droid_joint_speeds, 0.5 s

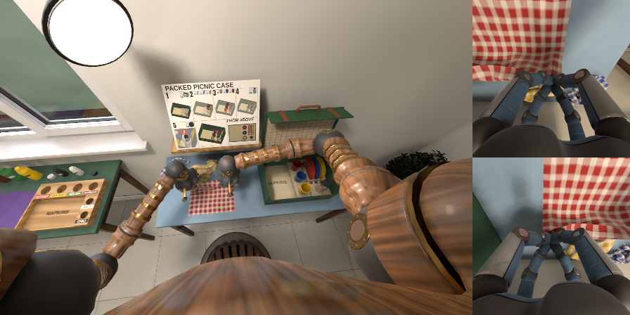R joints 32 62 -119 112 41 -78 50, 506 -16 128, 19 -1 -98, 70 70 13, 0, tips 0 -12 173, 9 -1 172, -1 8 171, -11 0 174. L joints -92 -31 62 119 21 -93 -8, 511 207 131, 19 0 -98, -68 72 -13, 5, tips 0 14 175, 9 3 173, -1 -11 174, -11 -1 174. Torso joints 555. Base. Camera 105 -8 1006, 53 -7 -84, -13 -99 0

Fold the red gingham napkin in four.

[0.01, -0.08, -0.07, 0.00, 0.00, 0.01, 0.03, 1.00, 0.000, 0.000, 0.000, 0.000, 0.000, 0.000, 0.000, 0.000, 0.000, 0.000, 0.000, 0.000, 0.13, -0.07, -0.20, 0.00, 0.05, 0.01, 0.05, 1.00, 0.000, 0.000, 0.000, 0.000, 0.000, 0.000, 0.000, 0.000, 0.000, 0.000, 0.000, 0.000, 0.000, 0.000, 0.000, 0.000]
